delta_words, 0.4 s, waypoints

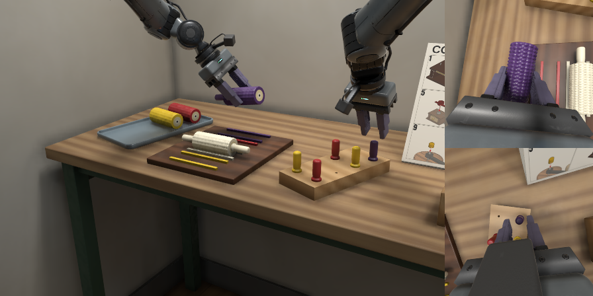R 329 353 1028, 26 90 34, 78 0 -62, 31. L 42 323 1253, 64 76 -10, -57 38 -73, 46. Base. Camera 459, -1 35 94, 100 3 0

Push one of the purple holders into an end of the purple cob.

R right 0 L left 1 down 1 away 1 tipnear 8 ccw 11 tipright 1 close 10 B500500500
